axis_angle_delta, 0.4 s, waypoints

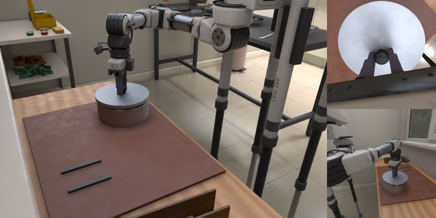R 605 -93 112, 0 0 -100, -59 -81 0, 29. Base. Camera 857 804 534, -37 -80 -48, -91 41 1

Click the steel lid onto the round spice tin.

position: 0.0 0.1 -1.1; rotation: 0.04 -0.99 -0.12 0.2; gripper: 0.0
base: 0.0 0.0 0.0
